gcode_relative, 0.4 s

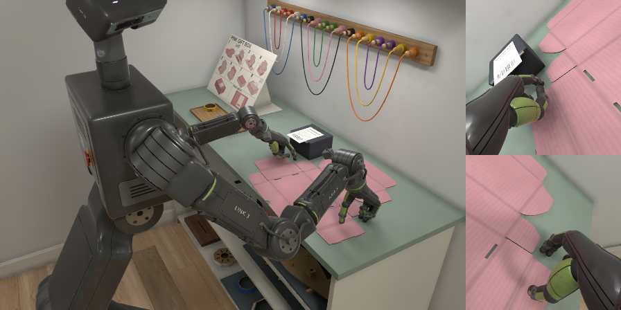R 585 -198 842, -21 2 -98, 97 -9 -21, 63, tips 15 8 124, 24 85 125, 7 86 125, -10 40 66, -21 39 60. L 589 197 824, 4 0 -100, -99 9 -4, 0, tips 33 -78 94, 29 -112 121, 5 -40 64, -10 -37 59, -22 -37 55. Base. Camera -152 -862 1614, 40 76 -51, 88 -48 -2

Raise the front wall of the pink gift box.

T1 G91 G1 X-46.9 Y1.6 Z7.5 A0.0 B0.0 C0.0 S63.8
T1 M100 (index) 0.1 -1.6 0.6
T2 G91 G1 X-48.6 Y0.7 Z-2.0
T2 M100 (index) 0.6 -1.3 -0.4
